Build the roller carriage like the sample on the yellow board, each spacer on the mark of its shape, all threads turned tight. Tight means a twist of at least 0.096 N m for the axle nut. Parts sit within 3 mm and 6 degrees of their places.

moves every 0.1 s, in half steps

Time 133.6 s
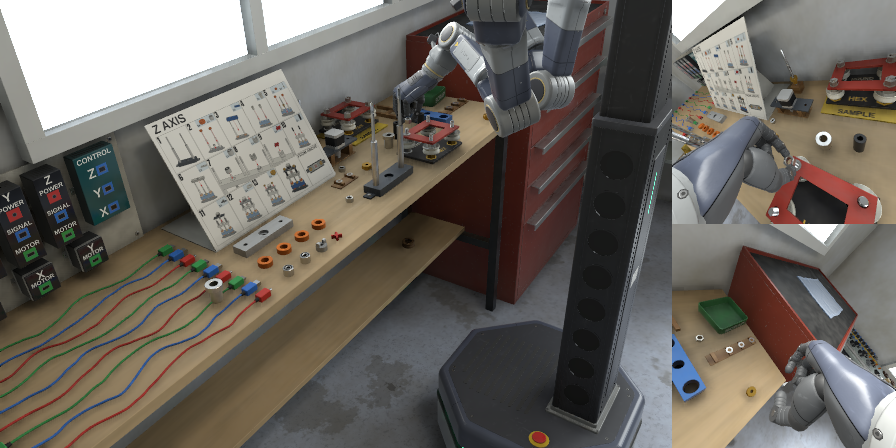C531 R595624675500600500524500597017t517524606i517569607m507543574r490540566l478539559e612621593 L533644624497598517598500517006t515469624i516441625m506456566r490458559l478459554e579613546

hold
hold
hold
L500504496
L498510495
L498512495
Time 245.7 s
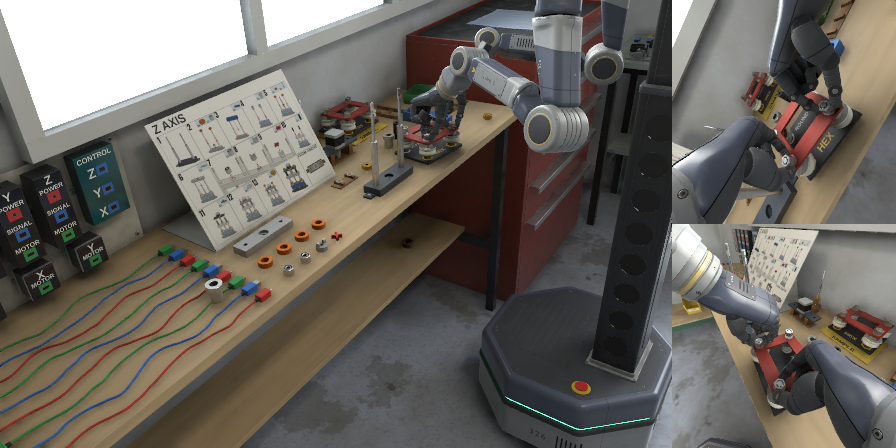C531 R563652631497585447400501507004t514532625i516559625m506544572r490540563l479539557e664622636 L544652612479597489543499410004t515467624i516440625m507456572r490460564l479461557e595616523

R508500497500576500500m500500497r500500497l501501498 L504500496500576500500i501511497m500500497r500500497l501500498
R506500496501568503500m500500497l500500498 L504500497502568501500t501490497m500500497r500500497l500500498
R506500496502562501500m500500497r500500497l500500498 L504498497502562501500m500500497r500500497l500500498e437470470
R507500495500560500500m500500497r500500497l500500498 L504500497500560500500
R505500494499560502500 L502500496501560498500i502512496m500500497r500499497l500499498
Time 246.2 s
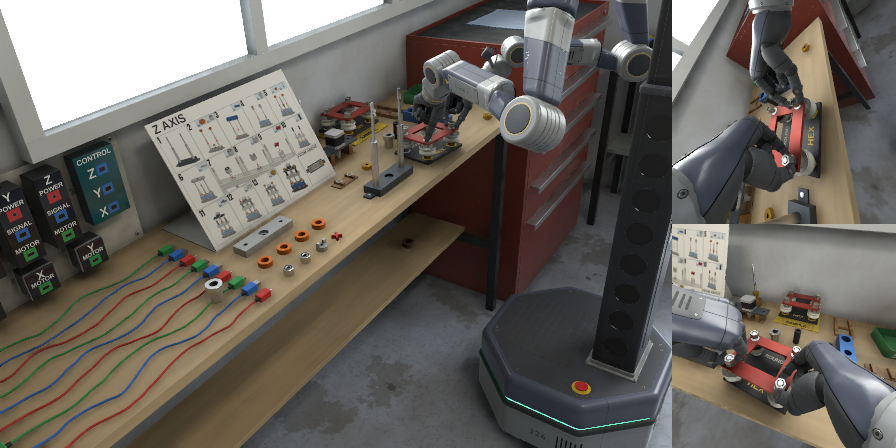C531 R563652631466585460425501566004t514533624i516560625m506544568r490540560l479540554e679621635 L544652612476597504480499402004t515467624i515439625m507456568r490460560l479461554e579608514

R505498494499558502500t503512497m500500497r500501498l500501498 L502498496501558498500
R504498497500540500500 L503498499500538500500m500500497r500499498l500499498
R501498498m500500497r499501498l500501498 L503498499500514500500
Lt500489497m500499498r499499498l500499499
hold
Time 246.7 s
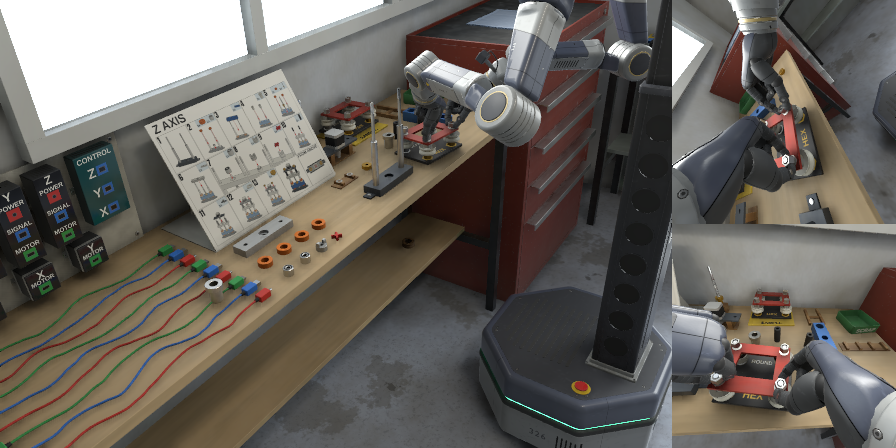C531 R564652630455585472447500585004t514533624i516560625m506544564r490541557l478541552e678621636 L544651612479597511453500412004t516467624i516440625m507456564r490459557l478459552e569603514

R500498500500498500500t504510497i501490497m500501499r500501499l500501499 L504498500500498500500t500491498i501509497r500499499
R500498500500486500500t501504499i500496499r500501500l500501500 L504500500500486500500t500497499i500503499r500500501
R499500502500470500500t500499500i500501500m500500501r500500501l500500501 L504500502500470500500t501500500i500499500m500501501r501501501l500501500
R498500504500456500500t500498500i500502500l500499501 L504498502500456500500t501502500i500498500
R498500504500444500500t500497500i500503500 L503500504500446500500t501503500i500497500
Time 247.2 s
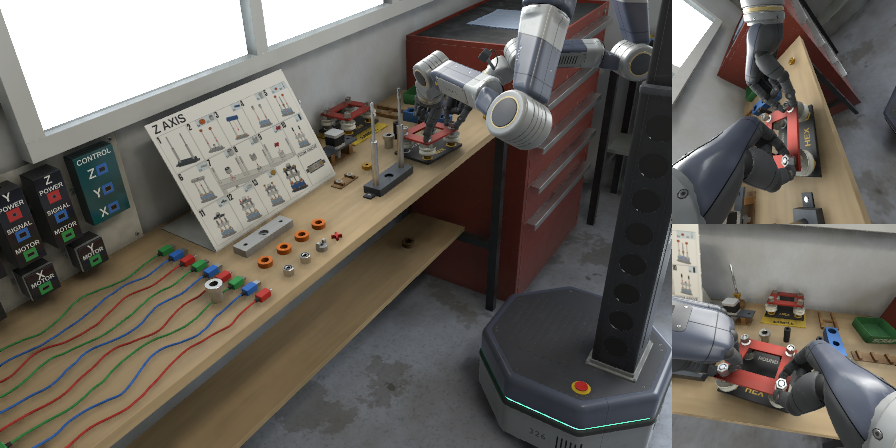C531 R563652630463585463430501572007t513531625i516562626m506545564r490541557l478541552e679621635 L545652612477597506472500404007t515469624i515438625m507456564r491459557l478459551e576606514

R497500505500440500500t500497500i500503500 L503500504500442500500
R497500505500436500500 L501498503499440502500
R496500503502434501500 L501498503499438502500
R495500502501430503500 L501498503500434500500m500500502r500501502l501500501
R494500499500420500500 L499498502500426500500i500499500m500502504r499501504l501501505e538524544
